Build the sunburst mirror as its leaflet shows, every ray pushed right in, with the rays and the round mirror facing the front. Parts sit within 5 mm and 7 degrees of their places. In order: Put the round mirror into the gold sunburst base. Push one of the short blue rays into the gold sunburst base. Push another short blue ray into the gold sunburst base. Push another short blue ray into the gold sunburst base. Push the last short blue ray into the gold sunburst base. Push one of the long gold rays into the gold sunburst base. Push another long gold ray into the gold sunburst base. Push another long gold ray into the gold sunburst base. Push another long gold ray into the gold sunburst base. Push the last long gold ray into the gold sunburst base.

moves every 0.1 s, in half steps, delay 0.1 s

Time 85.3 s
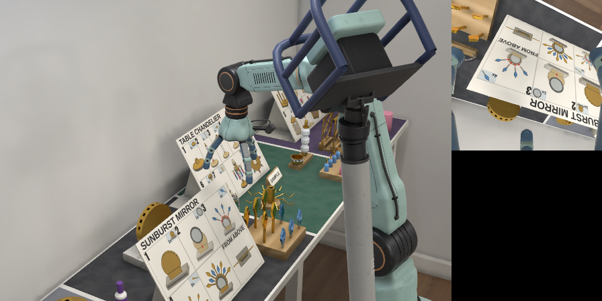C526 R506699640500600501440500420142t500418647i571541647m429541647e569621581

hold
R500492500
R499476502e500478500
R499458502502500501500e500456500
R495448504e500444500
R496456503e499448502
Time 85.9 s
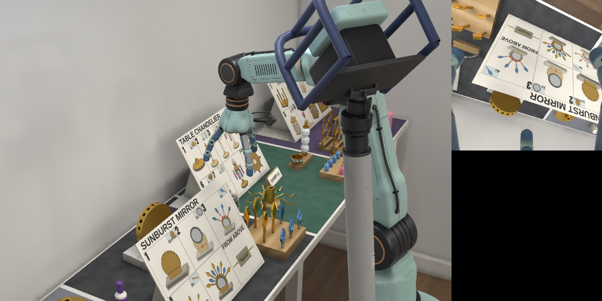C526 R506691640499600502440501420142t500418647i571541647m429541647e569616581

R500466500e498452504
R504484497498500499500e498462504
R504500497
R501508498
hold
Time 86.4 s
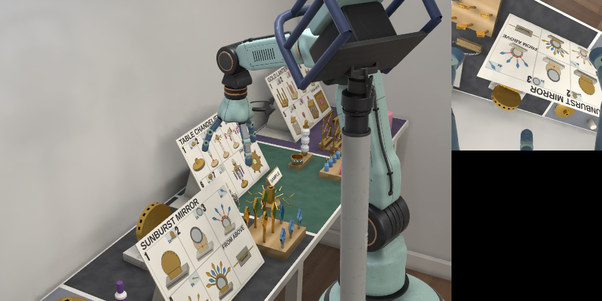C526 R506686641500600500440500420142t500418647i571541647m429541647e569605581

hold
hold
R503480511500502500500t500511500i491495500m509495500
R517466520500508500500t500512500i490494500m510494500
R538478535500516500500t500511500i491495500m509495500
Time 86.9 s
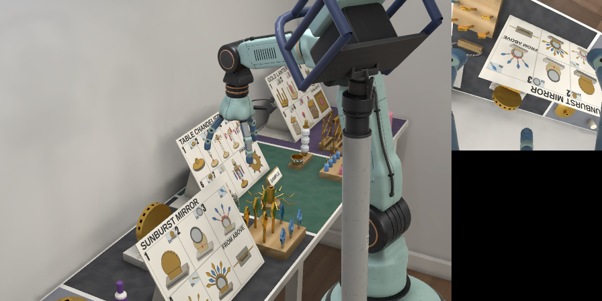C526 R507683642499600501439500421136t500424647i566538647m434538647e569606581

R551500549500522500500t500507499i491495499m509495499
R545514548500522500500t500506500i491495500m509495500
R532516534500518500500t500505500i491495500m509495500
R516510517t500506500i490494500m510494500
R504502505501502498500t500507500i490494500m510494500
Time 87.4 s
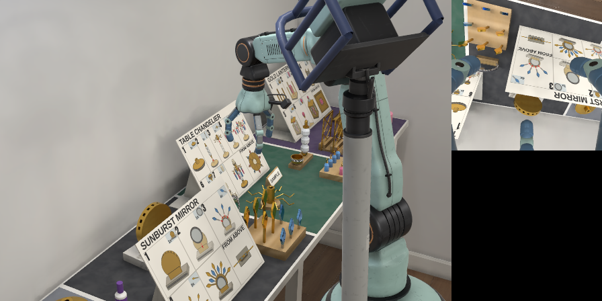C526 R518684652499600500426499432106t500436647i552530647m448530647e570606583

Rt500508500i490494500m510494500
Rt500508500i490494500m510494500
Rt500508500i490494500m510494500
Rt500508500i490494500m510494500 B502500501
Rt500508500i489494500m511494500 B510501504
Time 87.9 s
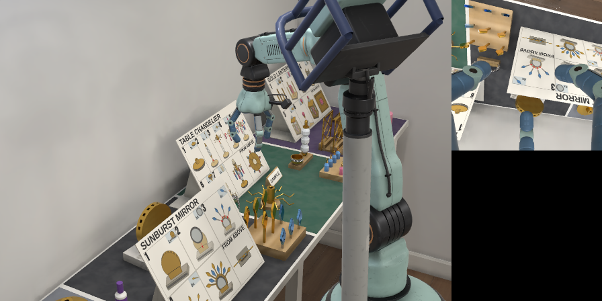C526 R518684652500600500426500432078t500447647i538522647m462522647e570606584

Rt500511500i489494500m511494500 B524504510
R494502503t500512500i489494500m511494500 B539506515
Rt500512500i495497500m505497500 B550508520
Rt500513500i495497500m505497500 B556509522
Rt500513500i496498500 B556509523
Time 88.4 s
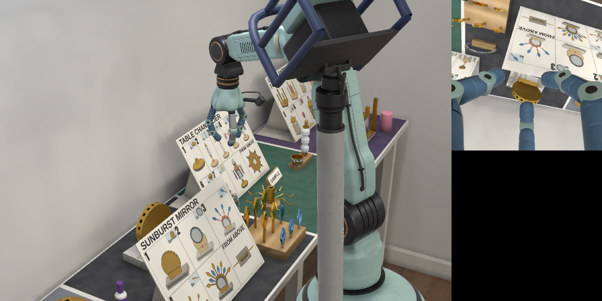C526 R497684657500600501430500429043t500465647i523513647m477513647e556606590

Rt500504498i492495497m508495497 B553509521
Rt500501500i498499500m502499500 B545507518
Rt500506498i493496497m507496497 B533505514
Rt500516495i485491492m515491492 B518503508
Rt500502501i502501501m498501501
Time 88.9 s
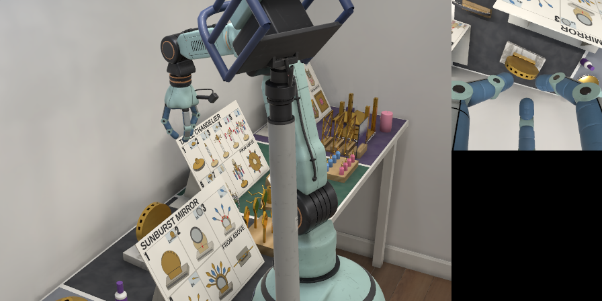C526 R468685662500600500435500424024t500477645i516509645m484509645e530606600

Rt500497502i507504503m493504503
hold
hold
hold
hold
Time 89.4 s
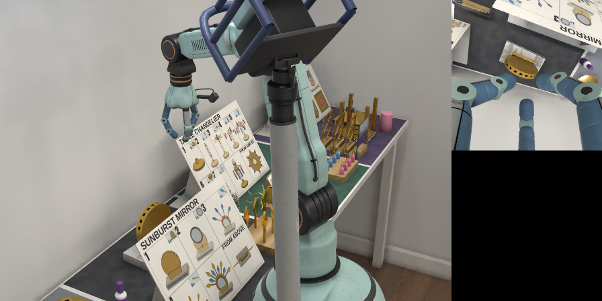C526 R469684662500600501435500424029t500477646i519511646m481511646e529606600

hold
hold
hold
hold
R509516516500510500500
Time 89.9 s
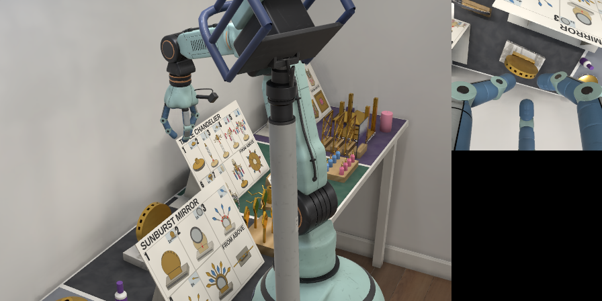C526 R469684662500600500435500424029t500477646i519511646m480511646e529606600

R520534531500522500500
R527546542500530500500
R532550546500534500500
R533550547500536500500
R533550544500536500500
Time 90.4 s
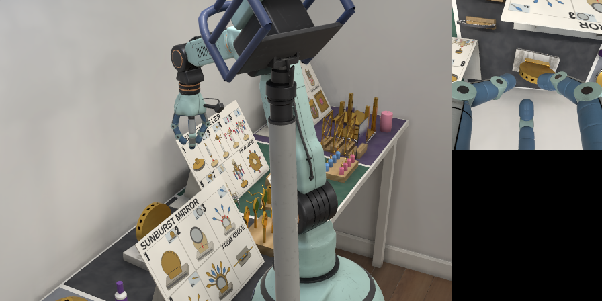C526 R475695671500600500419500442030t500477646i519511646m480511646e527607605

R531548543500536500500
R531546540501538498500
R531544540501538498500
R531544540503536499500
R531544540503536499500
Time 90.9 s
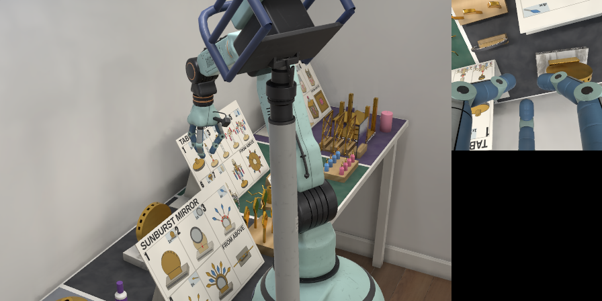C526 R483706682500600499404500470030t500477646i519511646m480511646e525610614

R531544540500536500500
R532546541500536500500
R532546541501536498500
R534548543501536498500
R534550543500536500500
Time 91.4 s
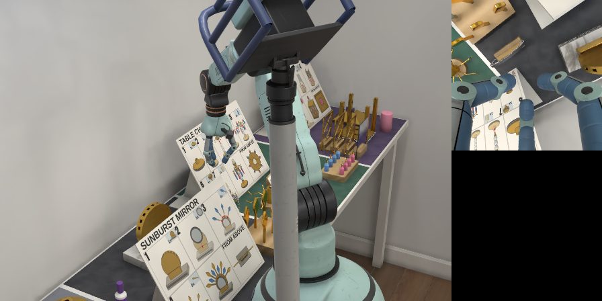C526 R492719693500600500400500505030t500477646i519511646m480511646e524615624

R536556544502536501500
R535566541503536499500
R527580528501536498500
R517590514500532500500
R508584506502522501500
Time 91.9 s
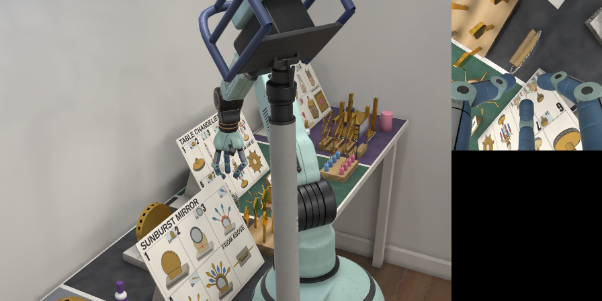C526 R501739704500600499409500541030t500477646i519511646m480511646e523623638

R502564501503514499500
R501534498
R499512497500502500500
hold
hold
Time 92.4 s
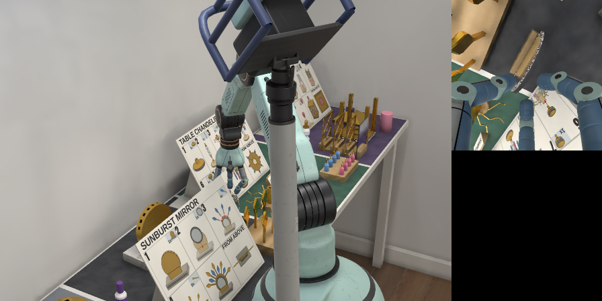C526 R502751704500600500413500549030t500477646i519511646m480511646e522629644

R499514502
R496530502
R496536502
R497532501
R500532500
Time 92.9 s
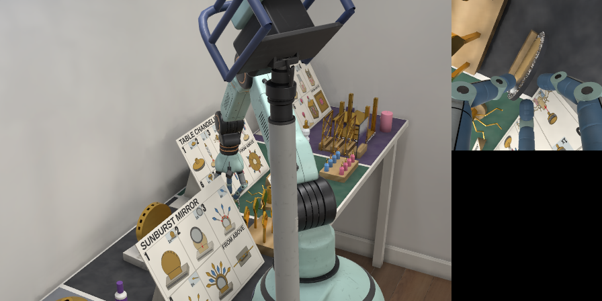C526 R501757705500600500413500549030t500477646i519511646m480511646e520631647

R500528500
R500518500
hold
hold
hold
Rt500505500i496498500m504498500
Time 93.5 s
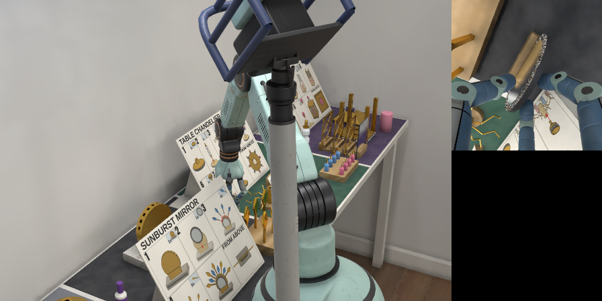C526 R501762705500600500413500549030t500477646i519511646m480511646e519635649

hold
Rt500505500i496498500m504498500
Rt500505500i496498500m504498500
Rt500505500i496498500m504498500
Rt500505500i496497500m504497500
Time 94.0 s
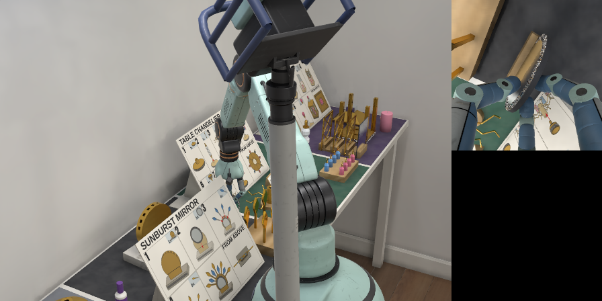C526 R501762705500600500413500549019t500483646i515509647m484509647e519635649

Rt500505500i496497500m504497500
Rt500499500i495497500m505497500
Rt500499500i500500499m505497500
Ri501500499m506496499
Rm506496499
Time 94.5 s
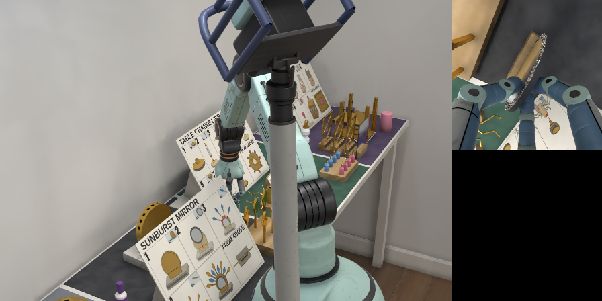C526 R501762705500600500413500549010t500485647i511507647m490506648e519634649

Rt500502499i499499500m503498499
Rt500514493i485491491m515491489
Rt500524486i472484480m527484477
Rt500530480i468481471m532479467
Ri471482473m530480469
